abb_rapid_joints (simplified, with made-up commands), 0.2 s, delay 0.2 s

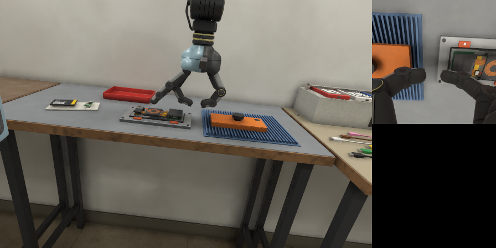R joints 76 42 39 108 142 -44 89, 498 -457 58, 0 -1 -100, 25 97 -1, 23, tips 0 -25 158, 30 124 157, 0 21 160, -30 121 160. Torso joints 474. Camera -128 -285 254, 90 -21 -37, -19 -98 10
MoveAbsJ [75.5,41.5,39.1,108.3,141.9,-43.6,89.5], v10, fine, tool0;
g_MoveTo 23.1;
Set_thumb [0.0,-25.4,158.2];
Set_index [30.3,124.3,157.0];
Set_middle [0.0,21.1,159.9];
Set_ring [-30.3,121.3,160.1];
Set_torso [473.6];

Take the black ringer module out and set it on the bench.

MoveAbsJ [68.5,37.7,39.1,115.5,142.5,-39.9,99.0], v300, fine, tool0;
g_MoveTo 18.0;
Set_thumb [0.0,-23.0,157.5];
Set_index [30.3,124.8,157.6];
Set_middle [0.0,18.5,158.9];
Set_ring [-30.3,124.8,157.0];
